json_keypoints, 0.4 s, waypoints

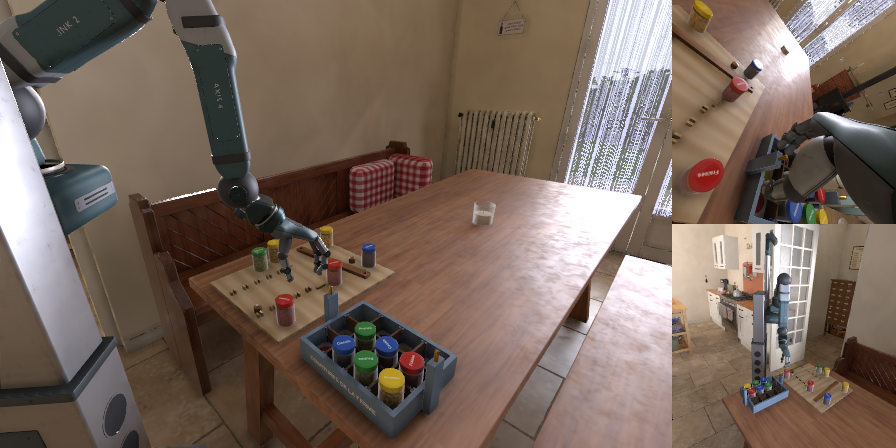R 141 -449 910, -16 -7 -98, 39 -92 1, 51, tips 15 13 124, 24 79 126, 6 80 125. Base. Camera -525 -482 1303, 92 -6 -39, -7 -100 -2
{"arm": {"points": [160.5, -439.8, 1027.9, 127.5, -415.9, 909.5, 155.0, -481.7, 910.0], "thumb": [15.1, 13.4, 124.5], "index": [23.8, 79.5, 125.7], "middle": [6.5, 79.9, 125.1]}, "base": [0.0, 0.0, 0.000]}

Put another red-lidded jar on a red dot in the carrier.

{"arm": {"points": [190.3, -384.1, 998.8, 152.2, -364.5, 881.2, 187.0, -426.4, 881.1], "thumb": [14.8, 13.0, 124.5], "index": [23.8, 80.0, 125.7], "middle": [6.4, 80.2, 125.1]}, "base": [-0.3, 0.0, 0.001]}
